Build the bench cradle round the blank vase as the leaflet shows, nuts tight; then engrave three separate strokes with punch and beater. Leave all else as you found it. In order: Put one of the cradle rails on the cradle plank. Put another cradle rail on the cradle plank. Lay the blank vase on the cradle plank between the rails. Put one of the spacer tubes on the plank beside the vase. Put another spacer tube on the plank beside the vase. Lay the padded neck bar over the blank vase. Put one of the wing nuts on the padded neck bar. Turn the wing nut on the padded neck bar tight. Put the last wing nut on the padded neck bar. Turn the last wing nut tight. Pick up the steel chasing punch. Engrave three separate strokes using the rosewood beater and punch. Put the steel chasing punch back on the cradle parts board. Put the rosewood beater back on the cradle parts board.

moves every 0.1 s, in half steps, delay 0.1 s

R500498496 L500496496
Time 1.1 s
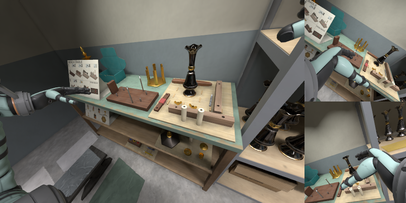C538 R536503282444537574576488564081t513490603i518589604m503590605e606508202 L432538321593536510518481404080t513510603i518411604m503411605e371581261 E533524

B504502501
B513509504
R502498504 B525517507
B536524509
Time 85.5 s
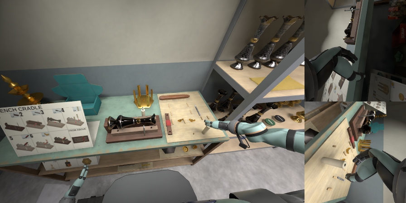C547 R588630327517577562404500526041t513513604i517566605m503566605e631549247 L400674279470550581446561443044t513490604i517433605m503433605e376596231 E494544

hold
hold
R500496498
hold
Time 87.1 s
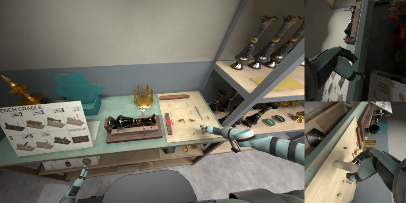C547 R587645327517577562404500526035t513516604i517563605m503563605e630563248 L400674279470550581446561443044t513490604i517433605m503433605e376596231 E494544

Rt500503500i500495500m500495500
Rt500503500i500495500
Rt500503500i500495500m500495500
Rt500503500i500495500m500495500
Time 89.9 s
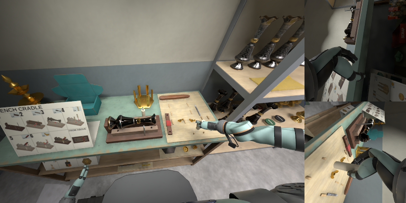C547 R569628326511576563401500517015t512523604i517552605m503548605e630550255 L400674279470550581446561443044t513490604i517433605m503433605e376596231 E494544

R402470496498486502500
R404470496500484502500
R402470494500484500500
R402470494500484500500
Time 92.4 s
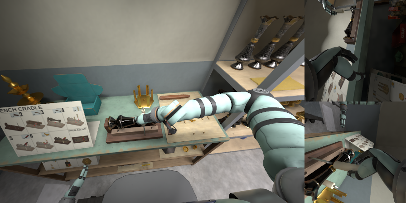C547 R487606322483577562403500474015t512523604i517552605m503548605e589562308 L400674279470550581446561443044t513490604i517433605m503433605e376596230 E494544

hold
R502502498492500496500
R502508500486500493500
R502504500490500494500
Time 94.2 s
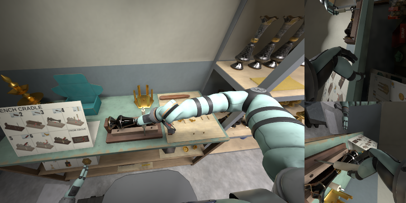C547 R487610322486582556403502474015t512523604i517552605m503548605e588562309 L400674279470550581446561443044t513490604i517433605m503433605e376596230 E494544

hold
R502518498
R502540498
R502546498
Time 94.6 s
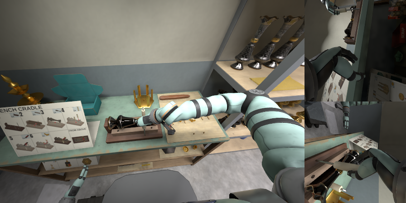C547 R487614322486582556403502474015t512523604i517552605m503548605e587564308 L400674279470550581446561443044t513490604i517433605m503433605e376596230 E494544

R502546498
R502546498
R504546498
R502546496500500500500
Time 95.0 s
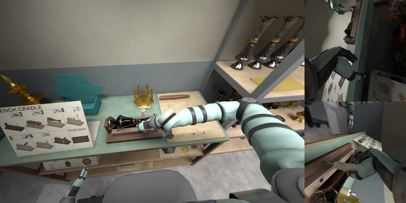C547 R488625322487582556403502474015t512523604i517552605m503548605e587572306 L400674279470550581446561443044t513490604i517433605m503433605e376596230 E494544

R502546498
R502546498
R502544498
R502532498
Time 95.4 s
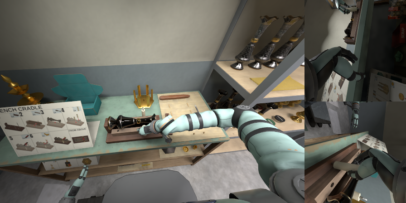C547 R487636322487582556403502474015t512523604i517552605m503548605e586580303 L400674279470550581446561443044t513490604i517433605m503433605e376596230 E494544

R504520498
hold
R502500498
hold
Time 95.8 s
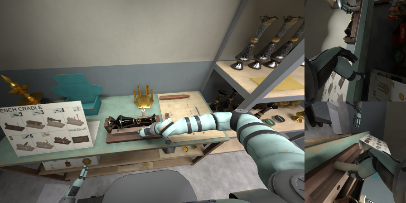C547 R488640322486582556403502474015t512522604i517552605m503548605e586583302 L400674279470550581446561443044t513490604i517433605m503433605e376596230 E494544

hold
R502496498
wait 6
Rt503516495
Rt503515496m500496498
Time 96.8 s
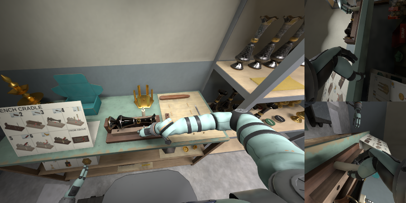C547 R488640322487582556403502474015t512522604i517552605m503548605e586583302 L400674279470550581446561443044t513490604i517433605m503433605e376596230 E494544

R502498498t501507498i500495498m500498499
R502500498t499500500i500501500m501500500
R502502498t500499500m500501500
Rt500499500i500502500m500502500
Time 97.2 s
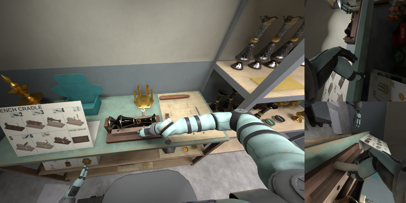C547 R487640322487582556403502474017t512521604i517553605m503549605e586583302 L400674279470550581446561443044t513490604i517433605m503433605e376596230 E494544

Rt500498500i500502500m500502500
Rt500497500i500503500m500503500
Rt501491500i500509500m500513500
R502496498t501491500i500511500m500515500
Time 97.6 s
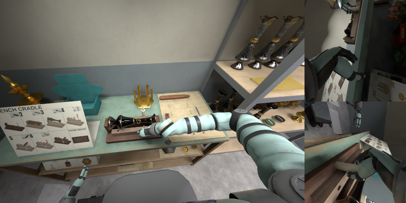C547 R488640322487582556403502474023t512519604i517556605m503552605e586583302 L400674279470550581446561443044t513490604i517433605m503433605e376596230 E494544

Rt501494500
Ri501505500
hold
hold
Rt500501500
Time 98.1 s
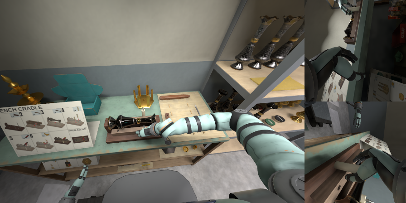C547 R488640322487582556403502474041t513512604i518566605m503566605e586583302 L400674279470550581446561443044t513490604i517433605m503433605e376596230 E494544

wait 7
R502470498
R502426498
R502400500
R502396500
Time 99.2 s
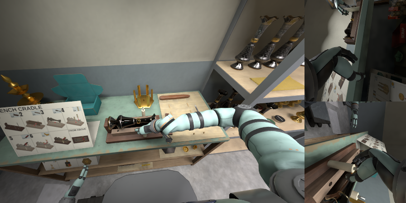C547 R488630322487582556403502474041t513512604i518566605m503566605e586579304 L400674279470550581446561443044t513490604i517433605m503433605e376596230 E494544

R522414509500504500500
R551442526502508500500
R574476537504510502500
R584508540504512502500
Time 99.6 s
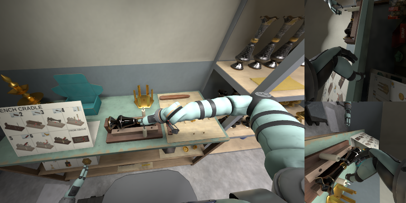C547 R495615326489581558403502478041t513512604i518566605m503566605e592565306 L400674279471550581446561443044t513490604i517433605m503433605e377596230 E494544

R588524542504512502500
R588528544504512502500
R586534544504514500500
R582540542504514500500
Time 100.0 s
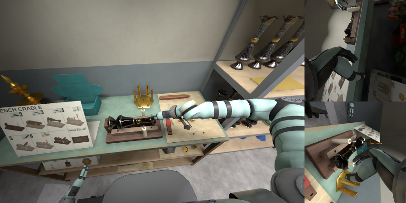C547 R514620336493579561401501487041t513512604i518566605m503566605e605562297 L400674279470550581446561443044t513490604i517433605m503433605e376596230 E494544

R572552535504512502500
R561568527504510502500
R541582518504508500500
R518592507504508500500
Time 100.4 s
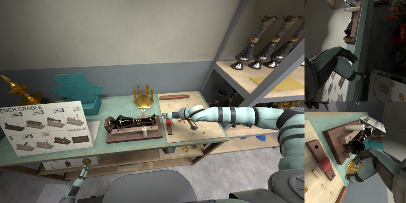C547 R528634345497578563400500496041t513512604i518566605m503566605e611566290 L400674279470550581446561443044t513490604i517433605m503433605e376596230 E494544

R506570500
R500530496
hold
hold
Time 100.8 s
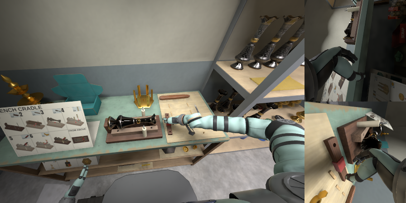C547 R530646345499577564400500498041t513512604i518566605m503566605e609578286 L400674279470550581446561443044t513490604i517433605m503433605e376596230 E494544

hold
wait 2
R500494500
hold
R500496498
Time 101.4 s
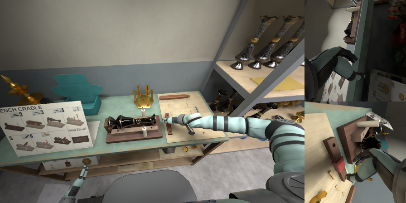C547 R530646345499577564400500498041t513512604i518566605m503566605e609578286 L400674279470550581446561443044t513490604i517433605m503433605e376596230 E494544

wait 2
R498524498
R498548498
R500548498502500500500
R500538498
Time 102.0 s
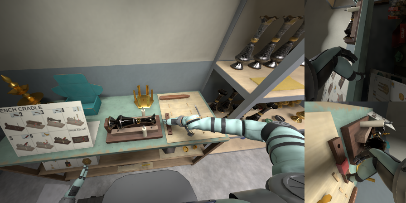C547 R529652345499577564400500498041t513512604i518566605m503566605e607582286 L400674279470550581446561443044t513490604i517433605m503433605e376596230 E494544

R500520498
R500504498
hold
Rt501499500
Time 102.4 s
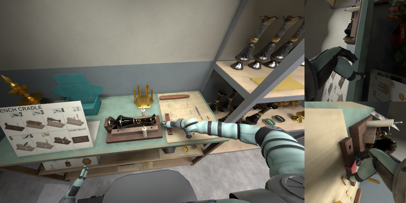C547 R529657345499576565400500498041t512513604i518566605m503566605e606586285 L400674279470550581446561443044t513490604i517433605m503433605e376596230 E494544

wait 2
R502498498t501498501
R504498498
Rt502498501
Rt502497500
Rt502496500
hold
Rt501504500i500495500m500495500
hold
Rt501505500m500495500
Rt500504500i500496500m500495500
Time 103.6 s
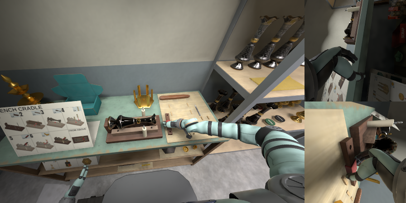C547 R529657345499576564400500498035t512516605i518563605m503563605e606586284 L400674279470550581446561443044t513490604i517433605m503433605e376596230 E494544

Rt500504500i500496500m500495500
Rt500499500i500499501m500500499
Rt501510498i500496499m500497499
Rt502521494i499490497m500494498
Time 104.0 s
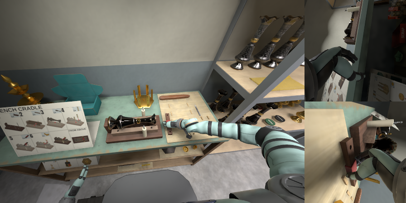C547 R529657345499576564400500498031t513517605i518560605m503560605e606586284 L400674279470550581446561443044t513490604i517433605m503433605e376596230 E494544

Rt503528490i499484495m500491497
Rt502526491
Rt501519495i500488497m501492498
Rt501518495
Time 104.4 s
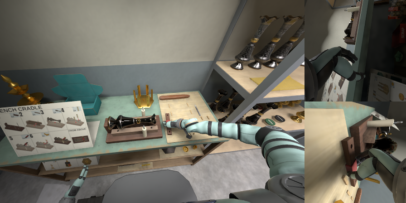C547 R529658345499576564400500498027t513520604i517560605m503560605e606586284 L400674279470550581446561443044t513490604i517433605m503433605e376596230 E494544

hold
hold
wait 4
R500474498
R500434498
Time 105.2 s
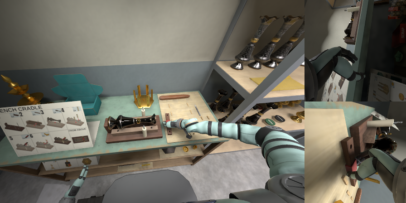C547 R529657345499576565400500498028t513520604i518560605m504560605e606586284 L400674279470550581446561443044t513490604i517433605m503433605e376596230 E494544

R498406498
R496398498t501521494i500487497
R486400499t501524492i499485496m500491497
R472404497t502526491i499483495m500490497
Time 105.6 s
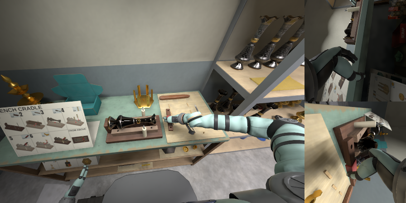C547 R529640345499576565400500498028t513520604i518560605m504560605e610575287 L400674279470550581446561443044t513490604i517433605m503433605e376596230 E494544

R454414492500498500500
R433430489500496500500
R419446490500496502500
R411462488500496502500
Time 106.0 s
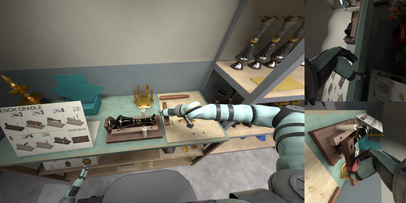C547 R519622344498576565400501497027t513520604i517560605m504560605e608567293 L400674279470550581446561443044t513490604i517433605m503433605e376596230 E494544

R407472486500494500500t502523493i500486496m500491497
R405476484500494500500t501518495i500489497m500493498e428512549
R411490484t501519494i500488497m500492497e428518541
R423512485500496502500t502522493i499486496m500491497
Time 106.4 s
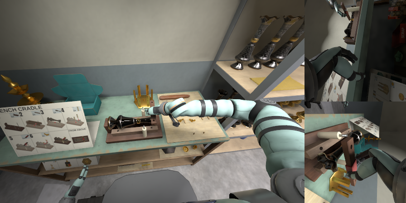C547 R498616341496577564400500493028t513520604i518560605m503560605e594569303 L400674279470550581446561443044t513490604i517433605m503433605e376596230 E494544

R448518490t502525492i499484496m500490497
R480508495t502526491i499484495
Rt502523492i500486496m500491497
Rt501518495i500489497m500493498
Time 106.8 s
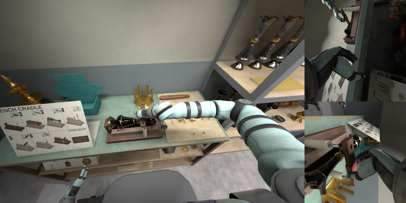C547 R486619339495577564400500492027t513520604i517560605m503560605e584574307 L400674279471550581446561443044t513490604i517433605m503433605e377596230 E494544

hold
hold
R504508498502496500500
R506516498502494500500
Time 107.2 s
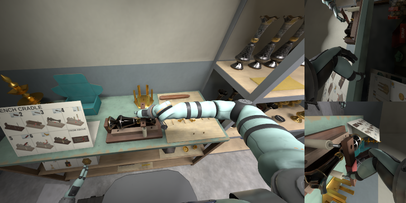C547 R486619339494577564400500492028t513520604i518560605m503560605e584575307 L400674279470550581446561443044t513490604i517433605m503433605e376596230 E494544

R504512498
R502504498
R502502498
R502502498
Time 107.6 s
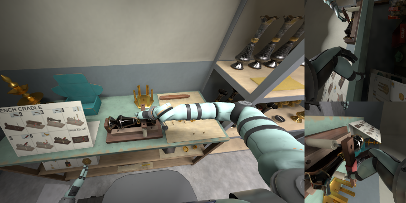C547 R487622339493576564401500489028t513519604i518560605m503560605e584576306 L400674279470550581446561443044t513490604i517433605m503433605e376596230 E494544

R502504498
R502504498
R502502498
hold
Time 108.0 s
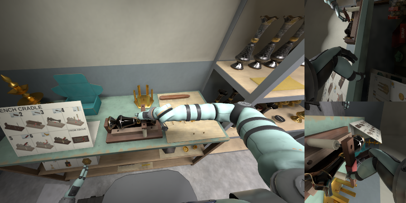C547 R487623339493576565401500489028t513519604i518560605m503560605e585577305 L400674279470550581446561443044t513490604i517433605m503433605e376596230 E494544

hold
hold
R502514498
R502530498
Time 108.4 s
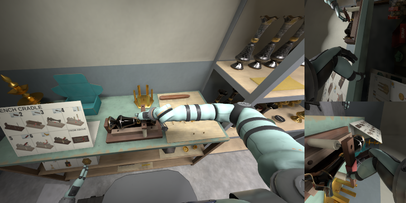C547 R487624339493576565401500489028t513519604i518560605m503560605e584577305 L400674279470550581446561443044t513490604i517433605m503433605e376596230 E494544

R502526498
R502518498t501521494i500487497m501492498
R504510498t502520494i500488497
Rt504522493i500486496m501491497
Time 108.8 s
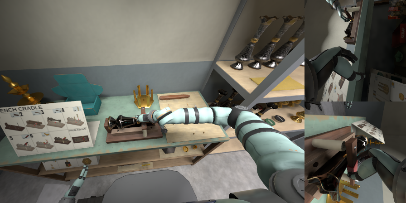C546 R487628339492576565401499489028t510520604i517560605m503560605e584581304 L400674279470550581446561443044t513490604i517433605m503433605e376596231 E494544

Rt505525492i500484496m501490497
Rt506526491i500483495
R502506500502500500500t506527491m500489496
R502500498508500502500t506528490i499482494m500489496
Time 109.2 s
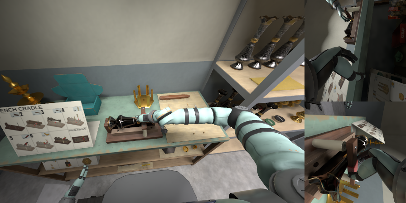C547 R487628339492576565401499489027t510520604i518560605m503560605e584581304 L400674279470550581446561443044t513490604i517433605m503433605e376596231 E494544

R502494498514502503500
R502496500512502501500t506528490
Rt504526491i500484495m501491497
R502498498t503522494i500487497m501492498
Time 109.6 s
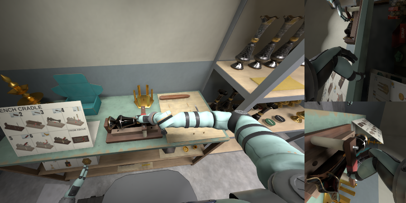C547 R487628339492570571400499490027t512520604i517559605m503559605e585585301 L400674279470550581446561443044t513490604i517433605m503433605e376596230 E494544

R500500498t503525492i500485496m500491497
R500500496t503521494i500488497m500493498
R502498496
R504496496
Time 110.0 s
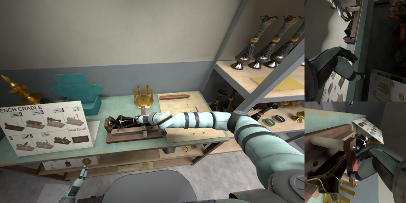C547 R486629338492570571401499490028t512520604i518560605m503560605e584585301 L400674279470550581446561443044t513490604i517433605m503433605e376596230 E494544

R504498496
R504500498
R504500500
R502498502
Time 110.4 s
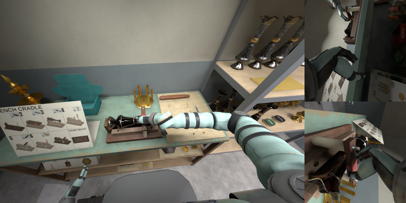C547 R487629338492570571401499490028t513520604i518560605m503560605e585585301 L400674279470550581446561443044t513490604i517433605m503433605e376596230 E494544

R502500502t503522493i499486496m500492497
R502504500t503525492i499484496m500491497
R502506498t503523493i499485496
R502508496t503525492i500484496
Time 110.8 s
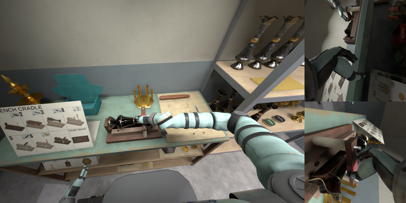C547 R487630339492570571401499490027t512520604i517560605m503560605e584586301 L400674279470550581446561443044t513490604i517433605m503433605e376596230 E494544

R502512498t505527491i500483495m500490497
Rt506528489i500482494m501489496
Rt505529490
hold
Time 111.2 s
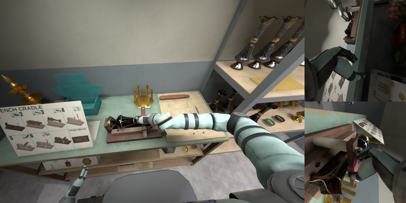C546 R486630339492570571401499490027t510520604i517559605m503560605e584587301 L400674279470550581446561443044t513490604i517433605m503433605e376596231 E494544

hold
R502504498500500500500t504522493i500487497m500492498
R502498498t502508498i500496499m500497499
Rt500499500i500501500m500501500
R502498500t500499500i500501500m500501500
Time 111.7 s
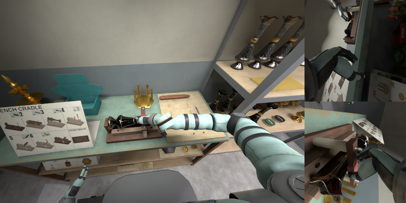C547 R486630339492570571400498490028t510519604i517560605m503560605e584587300 L400674279470550581446561443044t513490604i517433605m503433605e376596230 E494544

Rt500498500i500502500m500502500
Rt500498500i500502500m500502500
Rt501494500i500506500m500506500
Rt502490500i501513500m500509500
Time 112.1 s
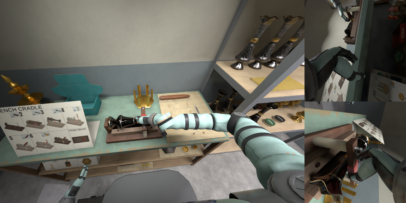C547 R487630339492570571400498490033t509516604i517562605m503563605e584587300 L400674279470550581446561443044t513490604i517433605m503433605e376596230 E494544

Rt502492500i501514500
R502488498t502495500i501513500
R508448500498502502500i501509500
R520414501494508504500t501500500i500499500
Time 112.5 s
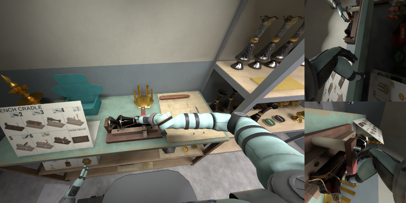C547 R487628339492570571400498490053t512508604i518577605m503571605e585586300 L400674279470550581446561443044t513490604i517433605m503433605e376596230 E494544

R552434508486520509500i500493500
R583472514477534513500
R597500518471540513500
R601512520471542513500
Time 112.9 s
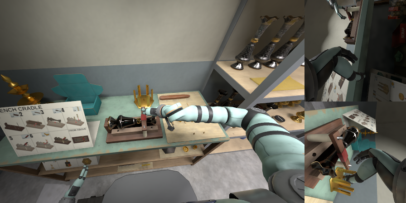C547 R500617341499579562401491510051t512508604i518572605m503571605e594579300 L400674279471550581446561443044t513490604i517433605m503433605e376596230 E494544

R601516520471542515500
R599518520471542515500e550478462
R597518520471542513500e545474466
R599518520471542513500e541474466
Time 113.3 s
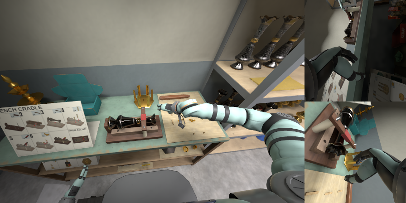C547 R522622346506591541411487543051t512508604i518571605m503571605e606575291 L400674279470550581446561443044t513490604i517433605m503433605e376596230 E494544

R599520520473542513500e537474468
R597526518473540513500
R589542516473540515500
R575562515473540513500
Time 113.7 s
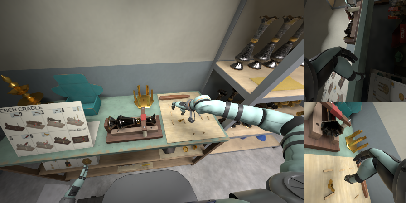C547 R543629350505598517430491571051t512508604i518571605m503571605e614570284 L400674279470550581446561443044t513490604i517433605m503433605e376596230 E494544

R546586510476532511500
R520594505484524509500
R506560500492512502500
hold
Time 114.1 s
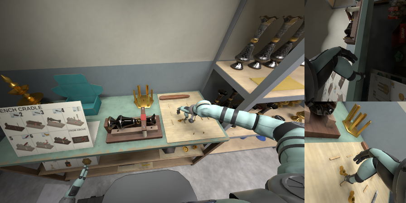C547 R552647352499600500448500586051t512508604i518571605m503571605e613576283 L400674279470550581446561443044t513490604i517433605m503433605e376596230 E494544

hold
R500496498502500500500
R500498498
hold
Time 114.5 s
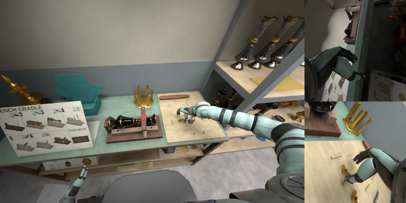C547 R552648352500600500449500586051t512508604i518571605m503571605e612577283 L400674279470550581446561443044t513490604i517433605m503433605e376596230 E494544

Rt500503500i500496500m501497500
Rt500505500i500494500m501491500
Rt500505500m500495500
Rt500505500i500495500m500495500
